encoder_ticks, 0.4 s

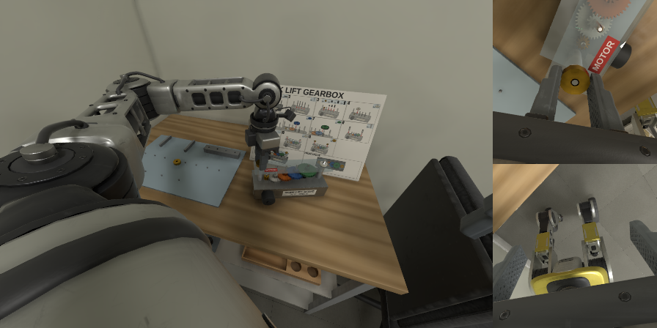R joints 111 34 -71 118 -60 107 -89, 300 -99 324, 0 0 -100, 0 -100 0, 110. L joints 79 67 -78 115 -93 94 19, 390 290 129, 0 0 -100, -48 -88 0, 28. Torso joints 436. Base. Head 45 43. Camera 99 59 465, 52 52 -68, 71 -71 0
3305,2433,1240,3385,1371,3269,1041,110,2951,2811,1161,3361,992,3115,2266,28,436,0,0,2048,2561,2536

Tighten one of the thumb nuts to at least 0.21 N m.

3300,2435,1237,3391,1365,3264,1041,110,2940,2808,1165,3359,984,3112,1700,19,441,0,0,2048,2559,2537
